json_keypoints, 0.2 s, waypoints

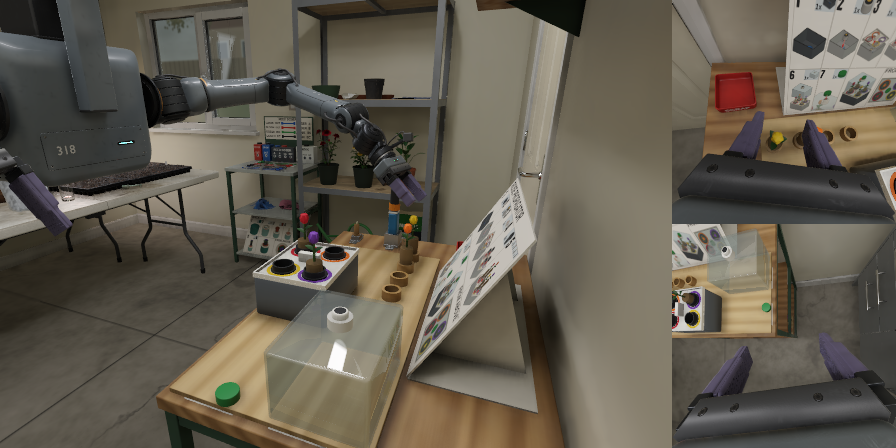R 382 -334 286, 44 21 -87, 16 -98 -15, 94. L 684 406 188, 70 -20 -69, -28 -96 0, 55. Base. Camera 850 -554 436, -36 88 -32, 93 38 0
{"right": {"points": [329.3, -359.0, 390.8, 373.3, -278.5, 294.7, 391.7, -389.7, 277.6]}, "left": {"points": [600.0, 430.2, 270.5, 673.6, 369.9, 188.4, 694.2, 441.6, 188.1]}, "base": [0.0, 0.0, 0.000]}

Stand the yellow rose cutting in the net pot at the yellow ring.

{"right": {"points": [329.3, -359.1, 390.9, 373.3, -278.6, 294.7, 391.7, -389.8, 277.7]}, "left": {"points": [600.3, 433.4, 252.8, 674.5, 373.3, 171.1, 695.2, 445.0, 171.2]}, "base": [0.1, 0.2, 0.000]}
